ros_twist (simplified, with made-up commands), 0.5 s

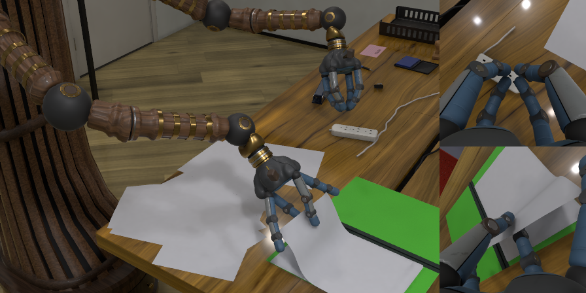R 979 -24 85, 76 -5 -65, -65 4 -76, 0, tips 0 -9 183, 126 0 172, 0 9 183, -135 0 167. L 814 529 112, 42 -41 -81, -9 -91 42, 15, tips 0 17 179, 17 0 179, 0 -17 179, -18 0 179. Base. Camera 1471 -1064 998, -50 69 -52, 82 58 -2

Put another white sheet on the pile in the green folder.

right_twist: {linear: {x: -0.004, y: 0.000, z: -0.078}, angular: {x: 0.01, y: 0.13, z: 0.00}}
right_gripper: {position: 0.000}
right_thumb: {thumb_x: 0.000, thumb_y: 0.000, thumb_z: 0.000}
right_index: {index_x: 0.000, index_y: 0.000, index_z: 0.000}
right_middle: {middle_x: 0.000, middle_y: 0.000, middle_z: 0.000}
right_ring: {ring_x: 0.000, ring_y: 0.000, ring_z: 0.000}
left_twist: {linear: {x: 0.000, y: 0.000, z: 0.000}, angular: {x: 0.00, y: 0.00, z: 0.00}}
left_gripper: {position: 0.015}
left_thumb: {thumb_x: 0.000, thumb_y: 0.000, thumb_z: 0.000}
left_index: {index_x: 0.000, index_y: 0.000, index_z: 0.000}
left_middle: {middle_x: 0.000, middle_y: 0.000, middle_z: 0.000}
left_ring: {ring_x: 0.000, ring_y: 0.000, ring_z: 0.000}
cmd_vel: {linear: {x: 0.000, y: 0.000}, angular: {z: 0.000}}
